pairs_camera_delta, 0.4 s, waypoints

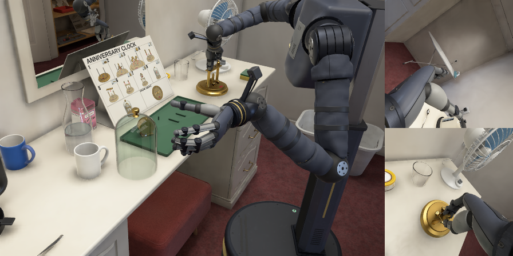R 83 -293 1748, -6 86 50, 15 -49 86, 8, tips 13 35 124, 24 57 125, 6 57 125, -10 42 56, -22 42 51. L -32 -19 767, -98 -9 -18, -10 -60 80, 96, tips 15 12 123, 21 -106 124, 4 -106 125, -13 -107 122, -28 -104 102. Camera 762, 5 -86 -51

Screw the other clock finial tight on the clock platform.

R: position x=-1 y=+0 z=+0 rotation rx=-1.1 ry=+20.2 rz=+11.2 grip=+1 thumb thumb_x=+0 thumb_y=-2 thumb_z=+0 index index_x=+0 index_y=+1 index_z=+0 middle middle_x=+0 middle_y=+1 middle_z=+0 ring ring_x=+0 ring_y=+0 ring_z=+1 little little_x=+1 little_y=-1 little_z=+1 | L: position x=+0 y=+0 z=+0 rotation rx=+0.0 ry=+0.2 rz=+0.2
